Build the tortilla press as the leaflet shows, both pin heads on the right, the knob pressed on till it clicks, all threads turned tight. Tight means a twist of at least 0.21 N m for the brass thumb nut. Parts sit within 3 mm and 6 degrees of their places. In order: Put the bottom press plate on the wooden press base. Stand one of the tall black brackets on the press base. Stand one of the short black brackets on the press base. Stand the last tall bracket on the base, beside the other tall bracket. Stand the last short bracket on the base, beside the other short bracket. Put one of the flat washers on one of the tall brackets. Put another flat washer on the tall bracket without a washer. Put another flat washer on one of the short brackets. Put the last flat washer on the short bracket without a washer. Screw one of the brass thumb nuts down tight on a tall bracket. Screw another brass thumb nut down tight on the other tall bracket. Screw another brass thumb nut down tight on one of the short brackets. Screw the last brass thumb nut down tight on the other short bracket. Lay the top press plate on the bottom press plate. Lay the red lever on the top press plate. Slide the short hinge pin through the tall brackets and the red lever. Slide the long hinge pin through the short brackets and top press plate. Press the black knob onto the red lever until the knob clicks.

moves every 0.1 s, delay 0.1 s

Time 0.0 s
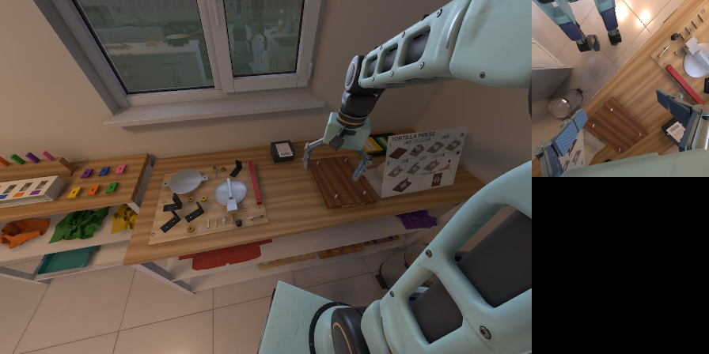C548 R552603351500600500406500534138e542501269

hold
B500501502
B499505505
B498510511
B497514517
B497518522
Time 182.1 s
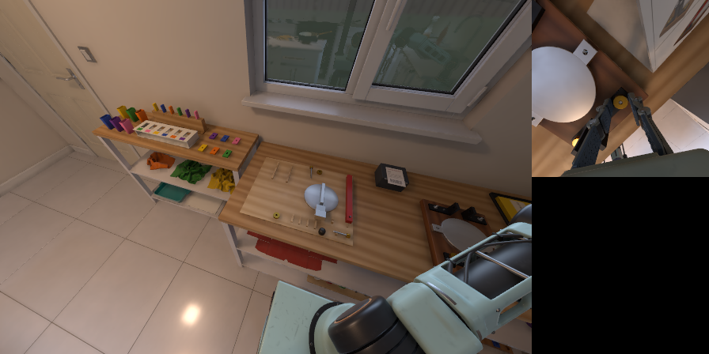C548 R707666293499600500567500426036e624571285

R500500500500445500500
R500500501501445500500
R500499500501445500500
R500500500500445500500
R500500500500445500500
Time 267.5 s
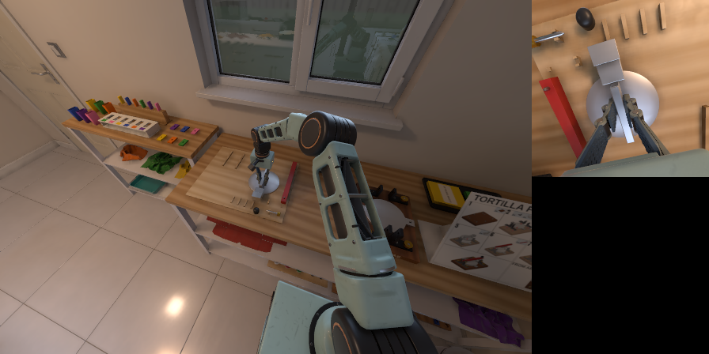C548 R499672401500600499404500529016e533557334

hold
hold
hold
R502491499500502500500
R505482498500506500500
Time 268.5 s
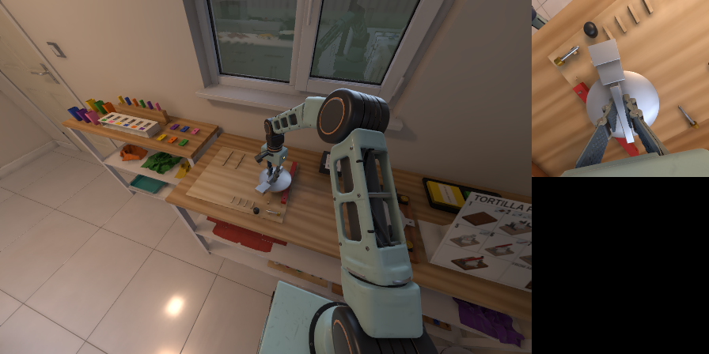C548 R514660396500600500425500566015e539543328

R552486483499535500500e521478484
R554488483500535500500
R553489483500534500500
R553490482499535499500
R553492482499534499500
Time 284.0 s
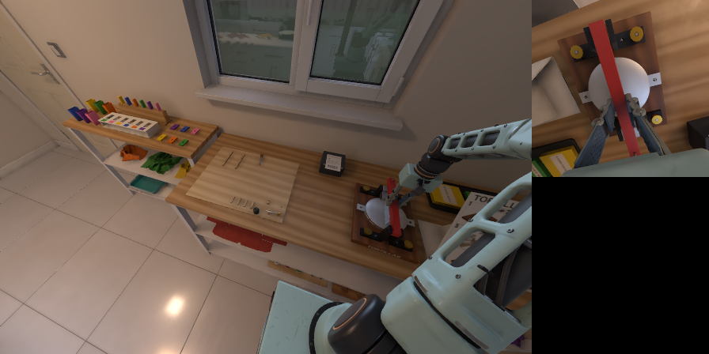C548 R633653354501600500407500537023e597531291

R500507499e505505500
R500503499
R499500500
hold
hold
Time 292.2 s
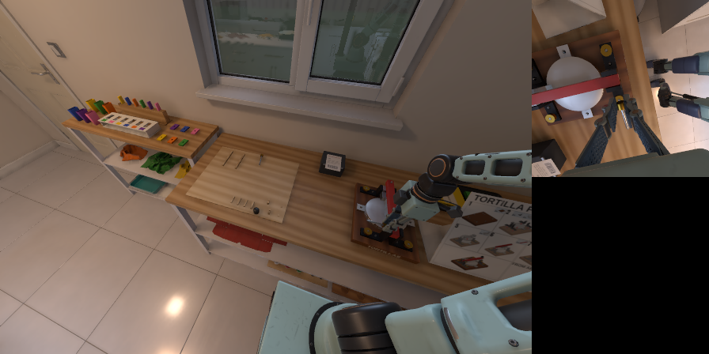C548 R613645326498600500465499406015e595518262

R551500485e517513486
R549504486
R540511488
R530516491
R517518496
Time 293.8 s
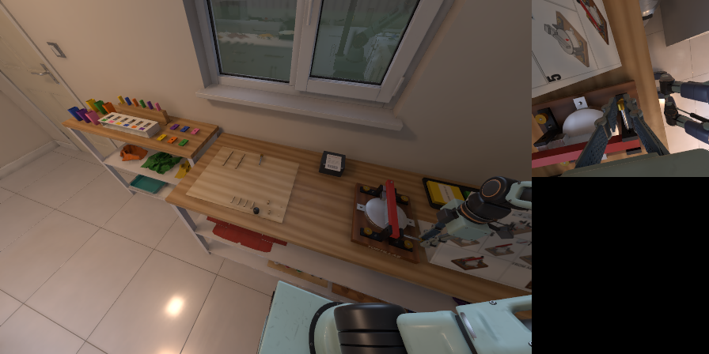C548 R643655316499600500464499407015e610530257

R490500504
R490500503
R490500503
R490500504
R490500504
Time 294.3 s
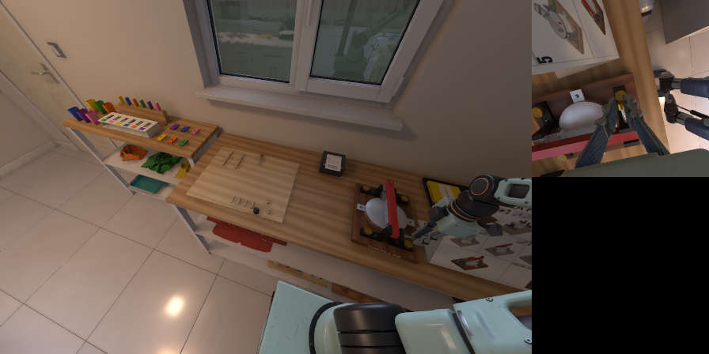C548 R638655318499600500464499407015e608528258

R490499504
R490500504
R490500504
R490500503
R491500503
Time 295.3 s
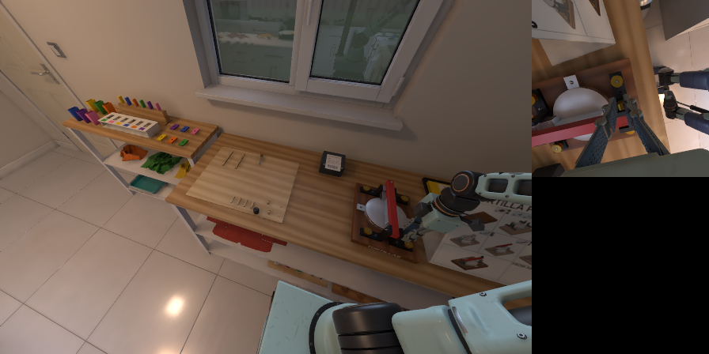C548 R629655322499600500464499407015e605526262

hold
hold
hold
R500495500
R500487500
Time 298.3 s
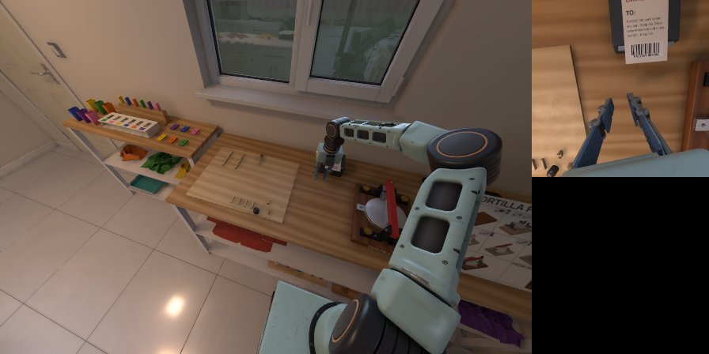C548 R569661398501600506599500485032e594558317

hold
hold
R500499501
hold
hold
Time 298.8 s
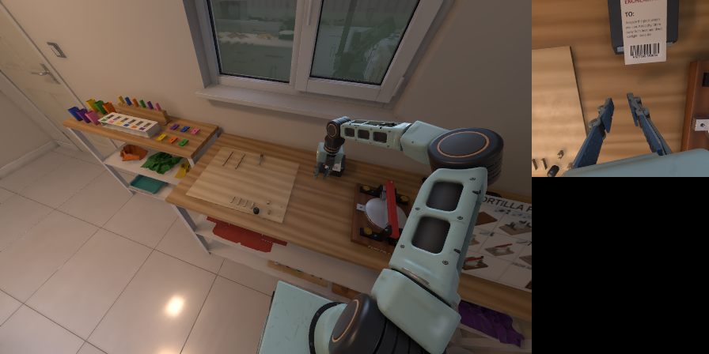C548 R569660398501600506599500485032e594557317

hold
B500501500
B500503500
B500507500
B500511500
B500515500
B500518500
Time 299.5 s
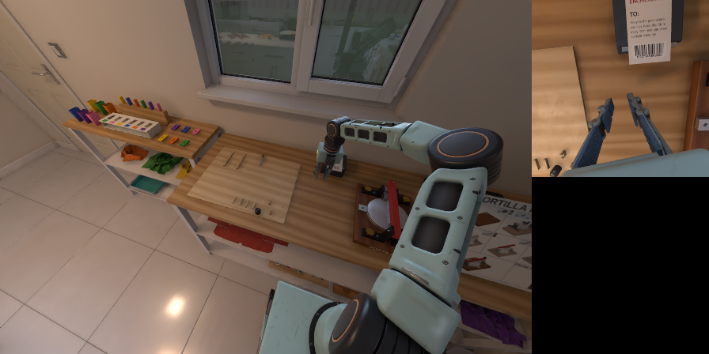C548 R569660398501600506599500485032e593557318

B500521500
B500523500
B500527500
B500529500
B500531500
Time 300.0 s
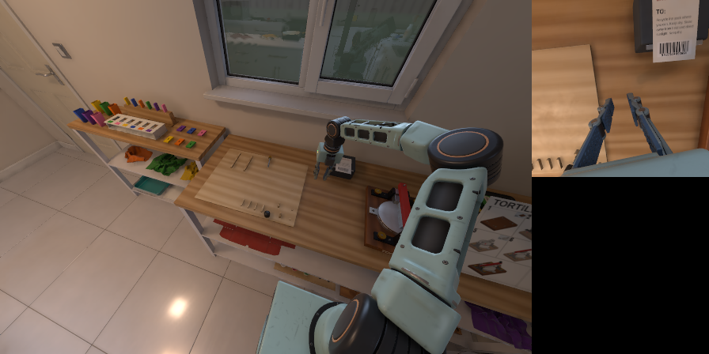C548 R569660398501600506599500485032e594558317

B500533500
B500535500
B500537500
B500538500
B500538501
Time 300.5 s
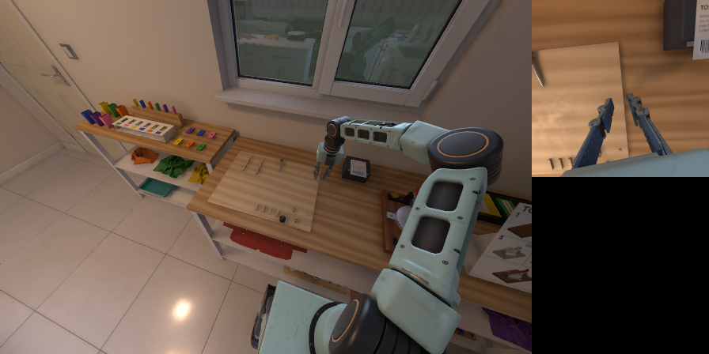C548 R569660398501600506599500485032e594557317

B500538501
B500538500
B500538500
B500537500
B500536500
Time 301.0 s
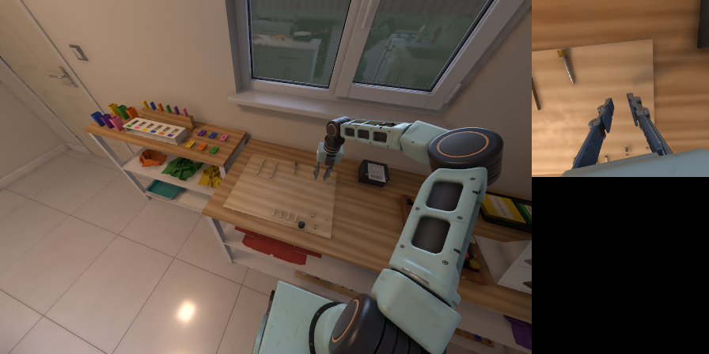C548 R569660398501600506599500485032e594557317

B500535500
B500533500
B500531500
B500528500
B500526500
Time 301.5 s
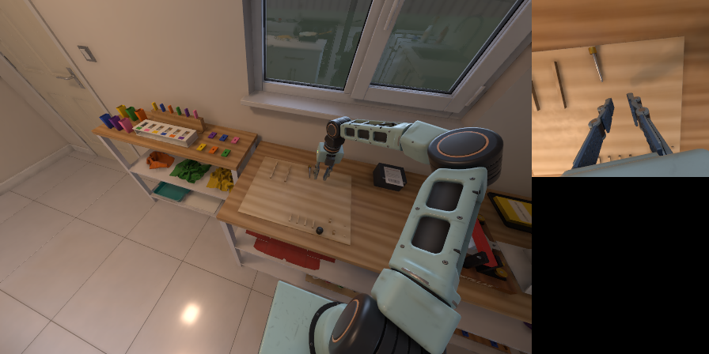C548 R569660398501600506599500485032e594557317

B500523500
B500520500
B500516500
B500513500
B500510500
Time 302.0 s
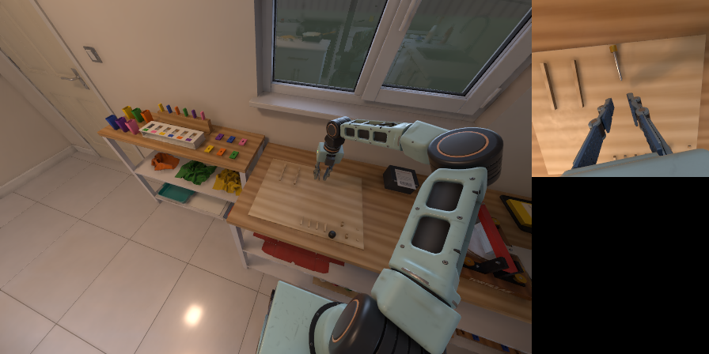C548 R569660398501600506599500485032e593557317

B500506500
hold
hold
R503496506
R505493514
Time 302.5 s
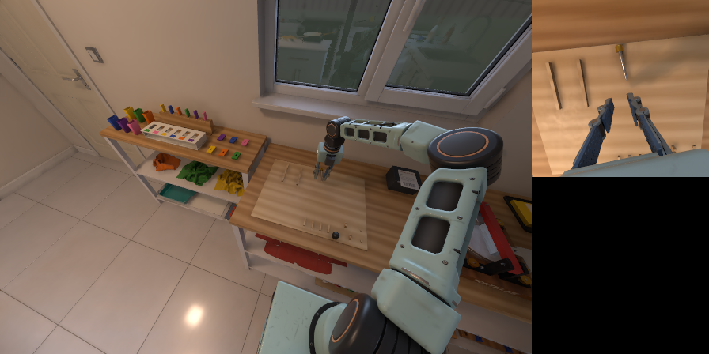C548 R569660398501600506599500485032e594557317

R510497527
R515503538
R517509543
R517510542
R514511535
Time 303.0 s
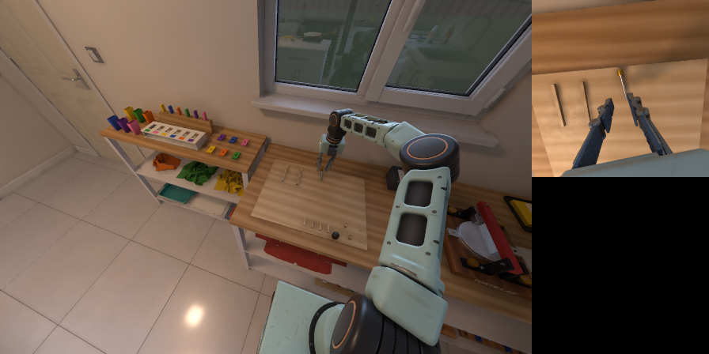C548 R575660414500600505599501485032e587568326

R511510527
R507509517
R504508509
R502505504
R501501502
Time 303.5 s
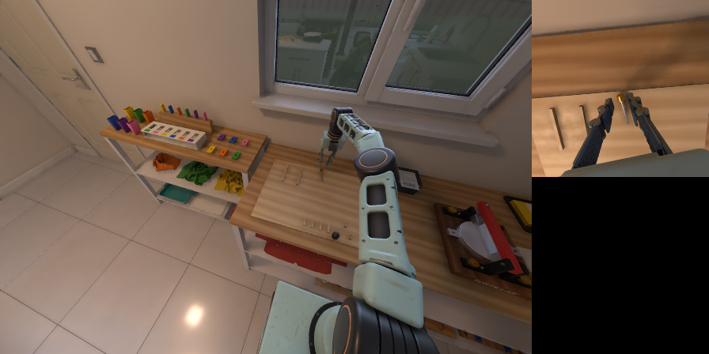C548 R580665426500600506599500485032e572584336

hold
hold
hold
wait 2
R499506500501501500500
R499512500
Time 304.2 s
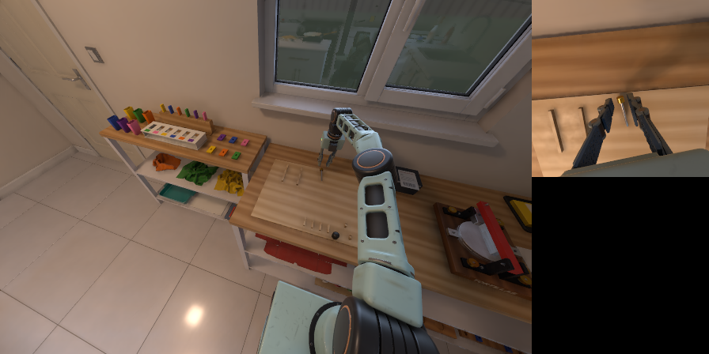C548 R581666427501600506599500485032e572584336

R500514500500501500500
R499514501
R499512500
R500508500
R501504500
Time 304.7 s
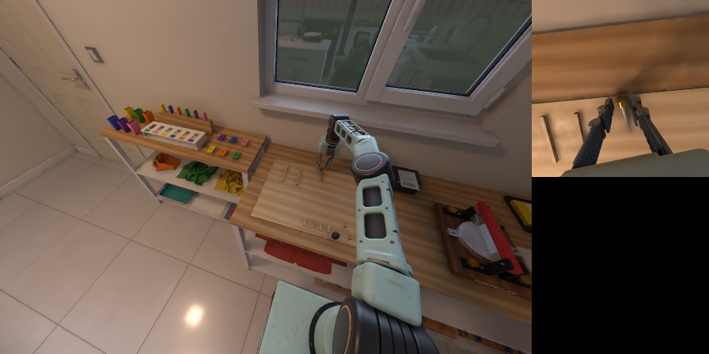C548 R580673427501600507599500483032e572588336

hold
hold
R499500500500500500468
hold
R500500500
hold
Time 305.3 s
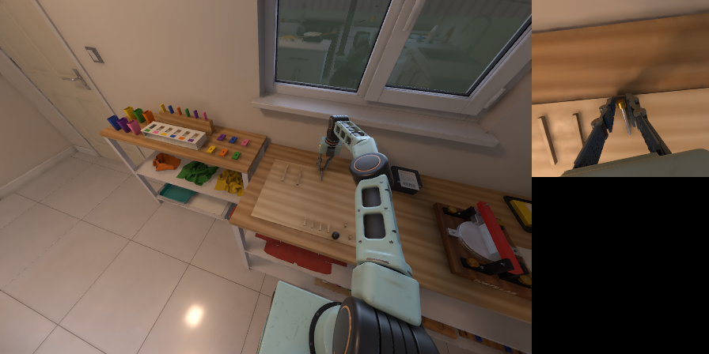C548 R580673427501600507599500483019e572588336

hold
hold
hold
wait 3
R499500500
hold
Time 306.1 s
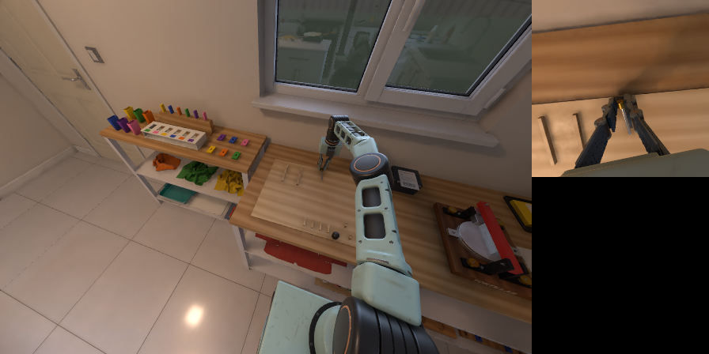C548 R580673427501600507599500483016e572588336

hold
hold
R501492500500501500500
R502483498500503500500
R510475492500510500500
R520471486499517501500e523476489
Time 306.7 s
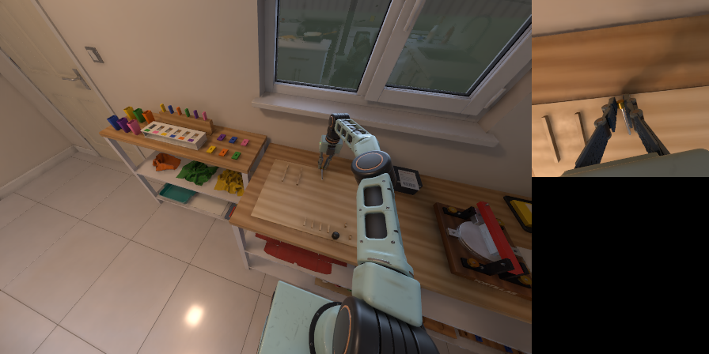C548 R580670427502600507598500481016e573585335

R531471480499521501500e530476484
R536476475499523501500
R540480473499525501500
R542483472498525501500
R542486471498524501500
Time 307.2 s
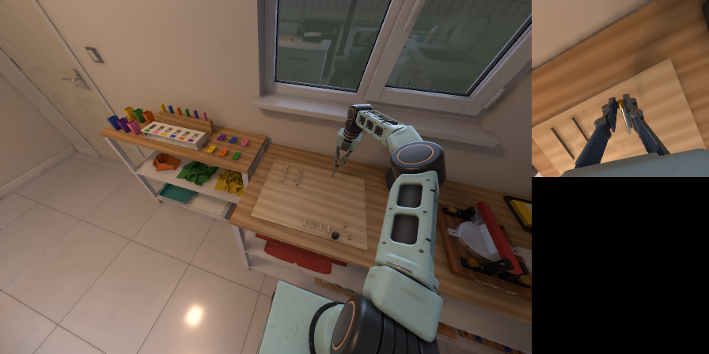C548 R597656416503600505583500444016e589571326

R542488471499524501500
R543488471499525501500
R542488471498525501500
R542488472499524501500e518493480
R542488472499524500500
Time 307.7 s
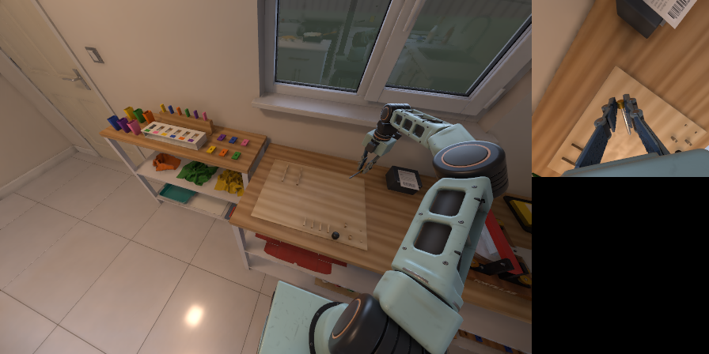C548 R620649399503600502549500413016e601563314

R542488471499524501500
R542488472499524501500
R542489472500524501500
R542490472500525501500
R540492472499523500500
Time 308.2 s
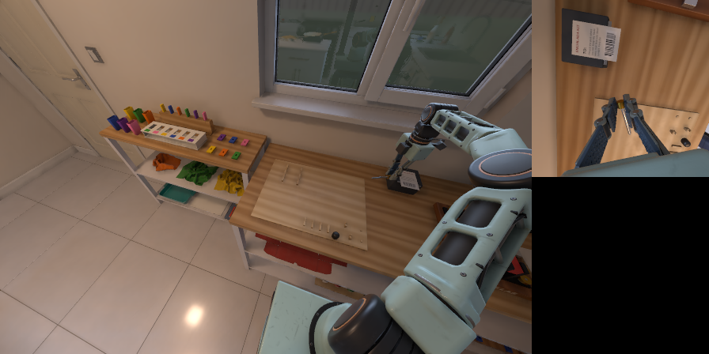C548 R643643384501600500504500400016e609559304

R537495475499521500500
R531499480500517500500
R524503484500514500500
R514506490500509500500e508509495
R507507495500506500500e506508497
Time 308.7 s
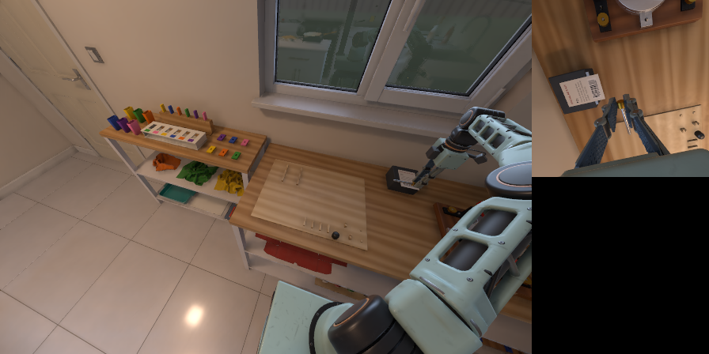C548 R660641372500600499470500405016e613561299

R503505498e502502500
hold
hold
hold
hold
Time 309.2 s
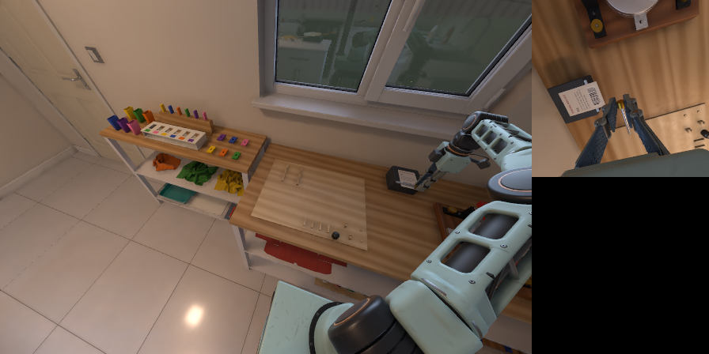C548 R663643370500600499463500407016e614563298

B500499500
B500496500
B500492500
B500488500
B500485500
B500483500
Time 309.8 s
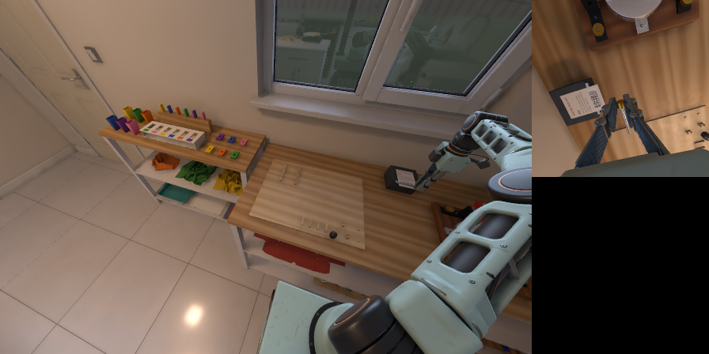C548 R663643370500600499463500407016e614563298

B500480499
B500477499
B500474500
B500472500
B500469499
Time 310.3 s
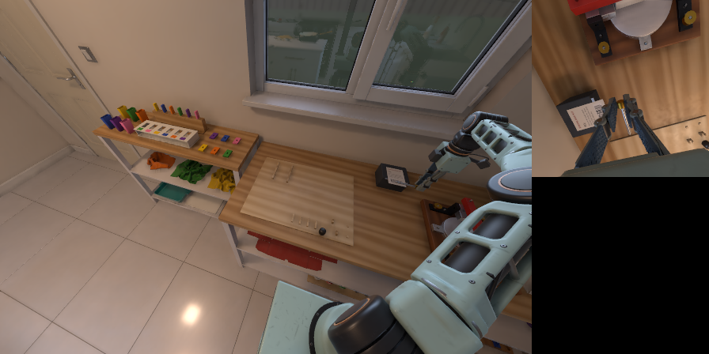C548 R663643370500600499463500407016e614563298

B500467499
B500466500
B500465500
B500463499
B500462499
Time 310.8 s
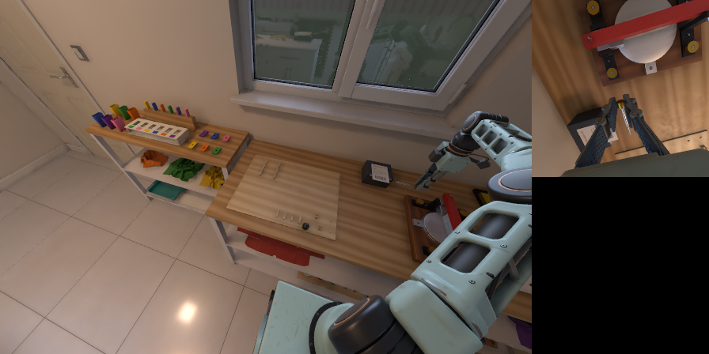C548 R663643370500600499463500407016e616563297

B500462499
B500461500
B500461500
B500462499
B500463499
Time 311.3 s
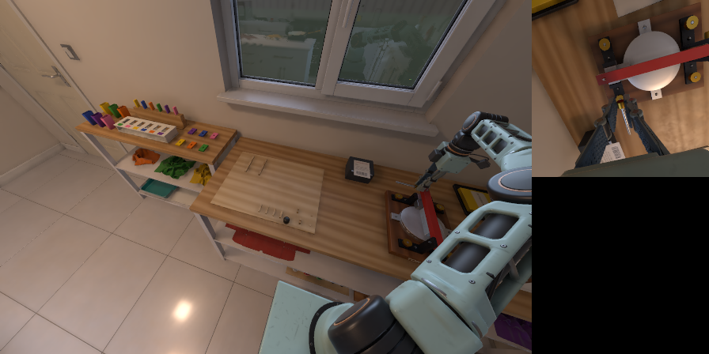C548 R663643370500600499463500407016e616563297

B500463499
B500464500
B500465500
B500467499
B500468499
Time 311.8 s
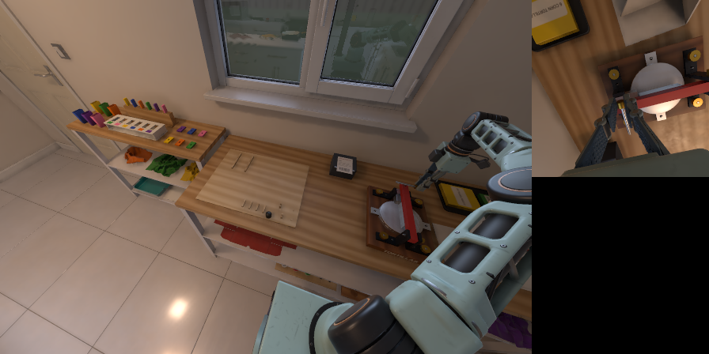C548 R663643370500600499463500407016e616563297

B500471500
B500473500
B500476499
B500478499
B500481500
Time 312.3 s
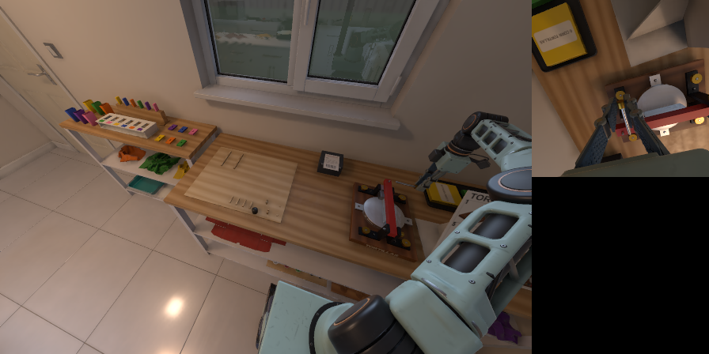C548 R663643370500600499463500407016e614563298

B500484500
B500487500
B500490500
B500493500
hold
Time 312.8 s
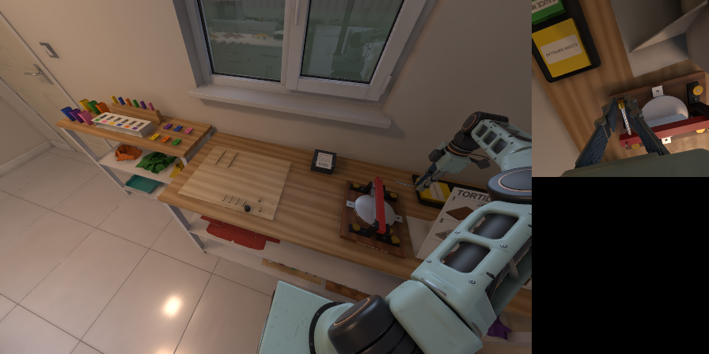C548 R663643370500600499463500407016e615563298

hold
hold
hold
hold
R498508501
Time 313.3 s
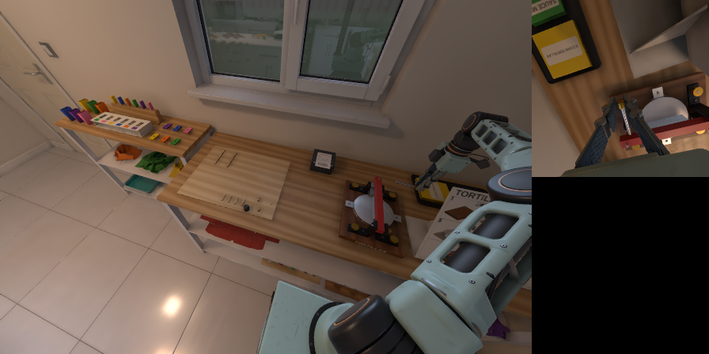C548 R663643370500600499463500407016e614563298

R497518503
R496527504
R495530504500499501500
R496525503
R498519502
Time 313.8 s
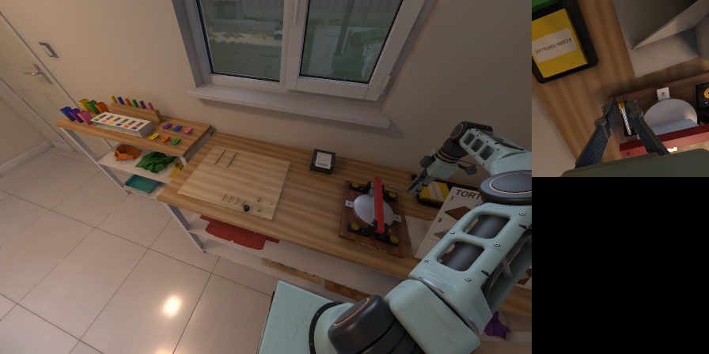C548 R661654371500600499463499407016e615567299

R499513500
R500509500
R501504500
R500501500
hold
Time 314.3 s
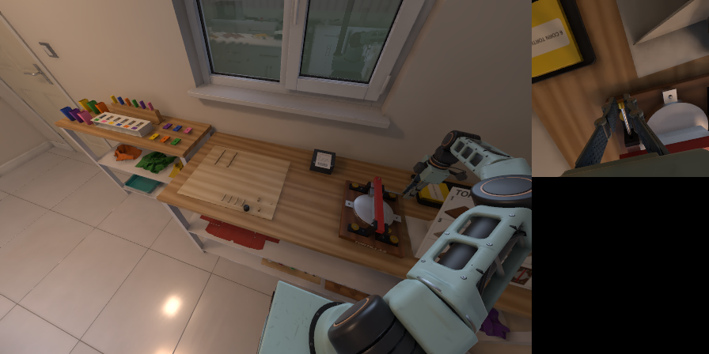C548 R661661372499600499464499407016e615570300

hold
hold
R496500501500500499500
R491500502
R489499503
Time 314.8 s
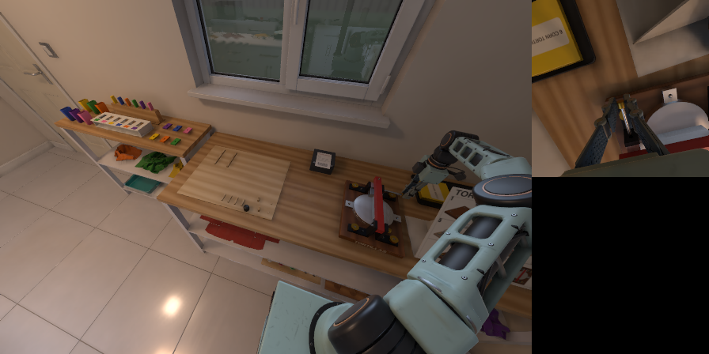C548 R659661372501600499463500407016e615569300

R490500503
R490500504
R490500504
R490500504
R489500504
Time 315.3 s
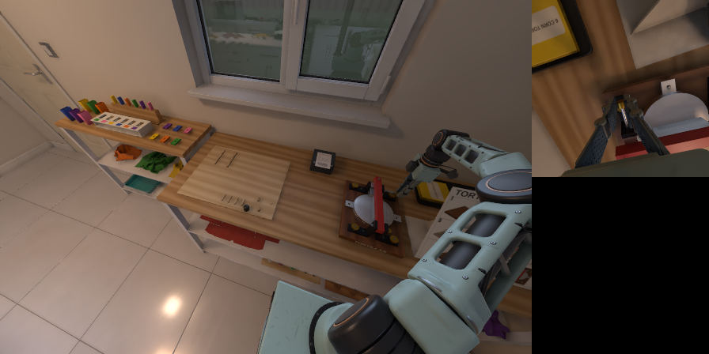C548 R654661374501600499463500407016e614566300

R490500504
R490500504
R490499504
R490499504
R490500504e500500500
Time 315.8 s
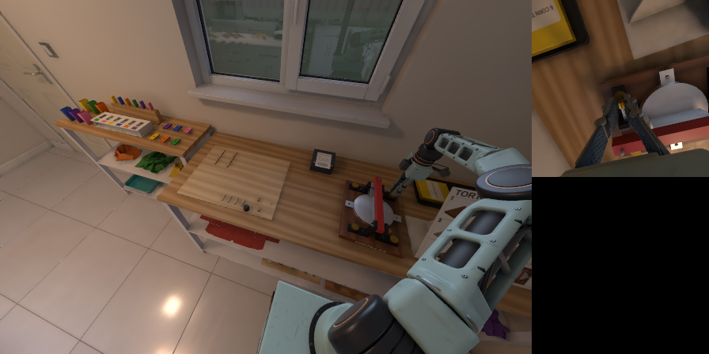C548 R649661376501600499463500407016e613564300

R490500504
R490500503
R490500503
R491500503
R493500503
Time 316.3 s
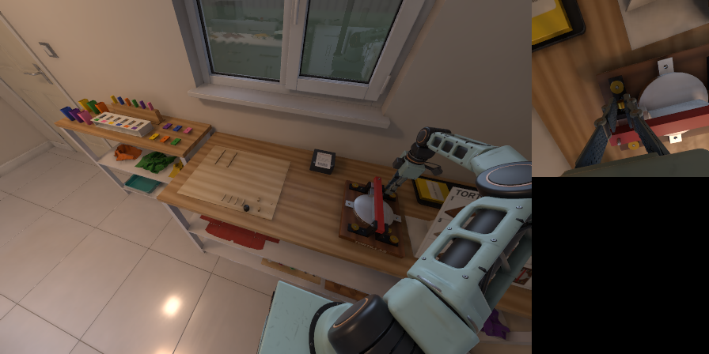C548 R643661378501600499463500407016e612563301

R496500502
R498500500
hold
hold
R500500500500500500510
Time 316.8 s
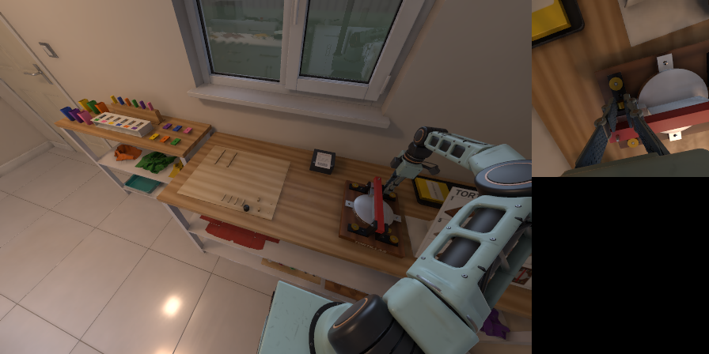C548 R642661379501600499463500407016e612562301

hold
hold
R500500500
R500498500
R500491500
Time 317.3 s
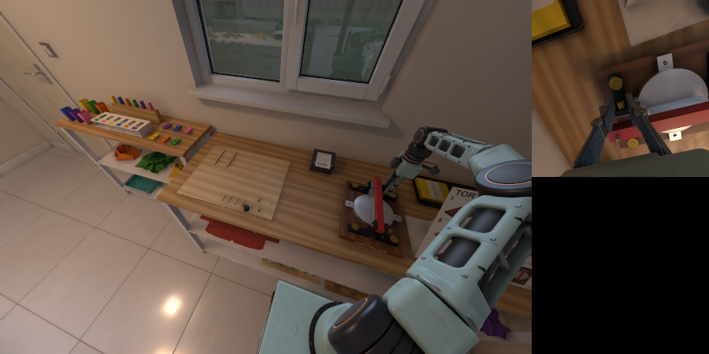C548 R642661379501600499463500407026e612562301

R500482500
R500469500500501500500
R496463499500502500515
R477472498500503500500
R456488496500504500500
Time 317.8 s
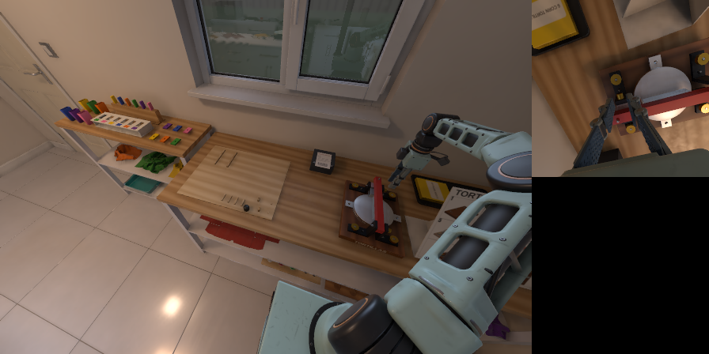C548 R641648379501600500462500407028e610556300

R446499495500504500500e490475493
R445503495500505501500e490479495
R446505495499505501500e487481499
R444505495499504501500e485483502
R443505495500504501500e484484503
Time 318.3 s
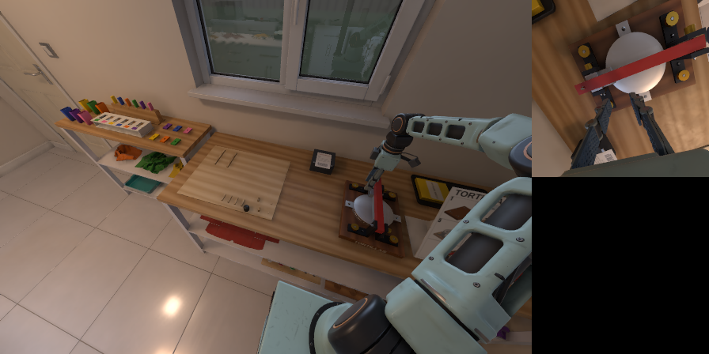C548 R611647376501600499454500411041e603542297

R445504495500504501500e482485505
R445504495500504500500e481487507
R444505495500504500500
R444505494500504501500
R445505495500504501500
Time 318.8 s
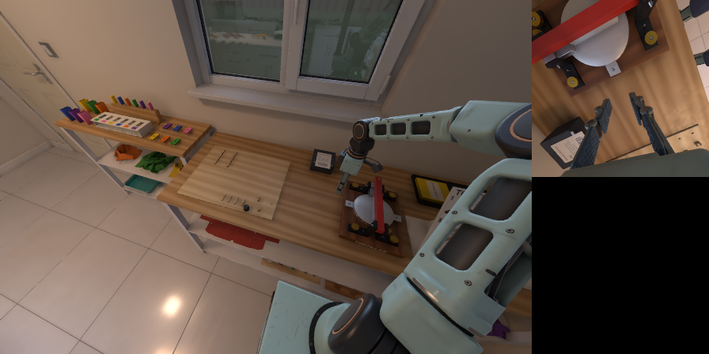C548 R580649373502600500447501415041e593533300

R446505495499504501500
R445505495499504501500
R444504494500505501500e477496513
R444504495500505501500e477497513
R444505495500504501500e474499515
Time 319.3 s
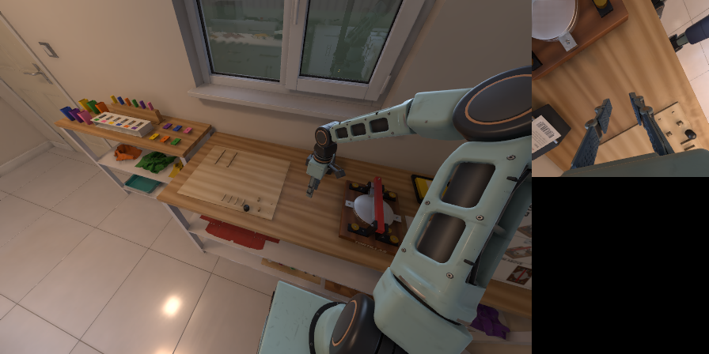C548 R549652371501600499439500420041e580530307

R445505495500504500500e473500514
R444505494500504500500
R444505494500504501500
R444505495500504501500
R445504495500504501500
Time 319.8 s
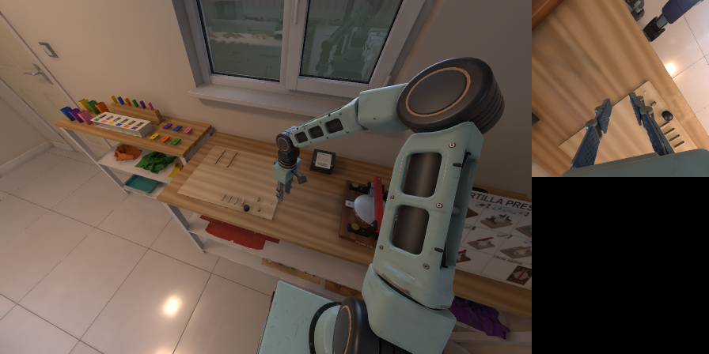C548 R522654369501600499434500425041e564530315

R444504495500504500500
R446505494500505500500e468509512
R448505495500504501500e470510511
R451505496501504501500e470510510
R463510496
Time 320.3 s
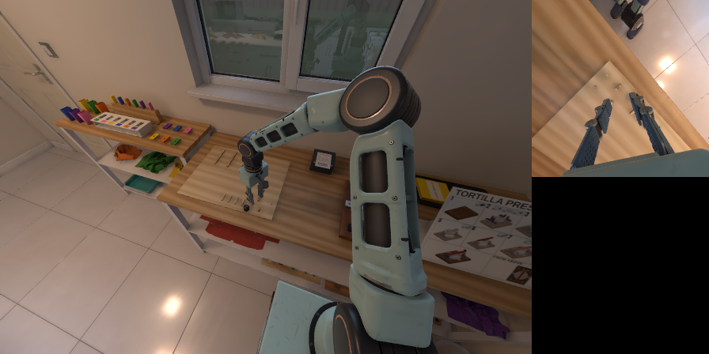C548 R489657366501600499428500431041e545534322

R476514497500502501500
R490514499500502501500
R497512500
hold
hold
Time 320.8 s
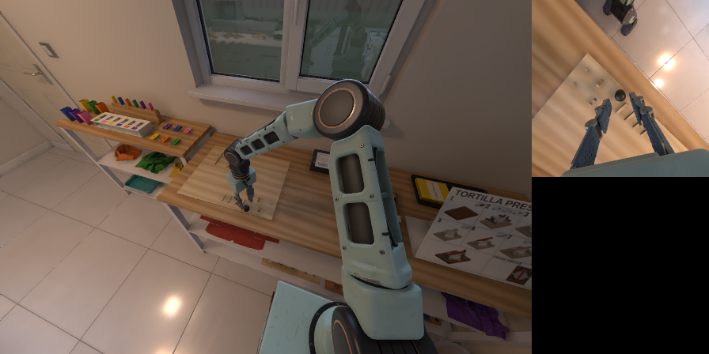C548 R480664365501600499425500434041e536540326

R501500500
hold
hold
hold
R500506500500501500500
R500512501
